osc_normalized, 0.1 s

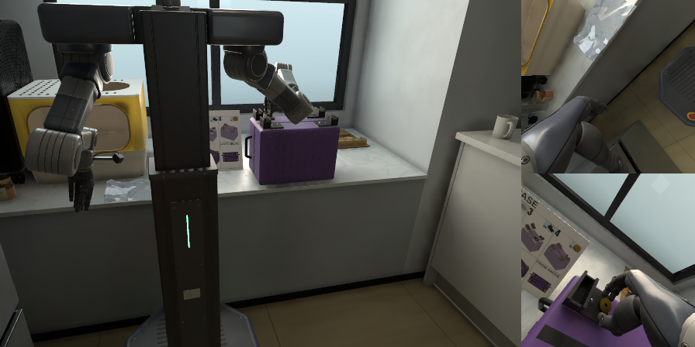R 597 -456 963, 0 2 -100, 100 -5 0, 28, tips 15 25 124, 24 68 125, 6 68 125, -10 42 64, -22 39 58. L 128 305 812, -44 26 -86, -90 -4 44, 96, tips 15 12 123, 21 -106 124, 4 -106 125, -13 -107 122, -28 -104 102. Base. Camera -968 47 1392, 87 -26 -41, -27 -96 3

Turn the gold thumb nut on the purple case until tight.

[0.001, -0.002, 0.000, 0.001, -0.001, 0.193, 0.40, 0.000, 0.000, 0.000, 0.000, 0.000, 0.000, 0.000, 0.000, 0.000, 0.000, 0.000, 0.000, 0.000, 0.000, 0.000, 0.000, 0.000, 0.000, 0.000, 0.000, 0.000, -1.00, 0.000, 0.000, 0.000, 0.000, 0.000, 0.000, 0.000, 0.000, 0.000, 0.000, 0.000, 0.000, 0.000, 0.000, 0.000, 0.000, 0.000, 0.000]
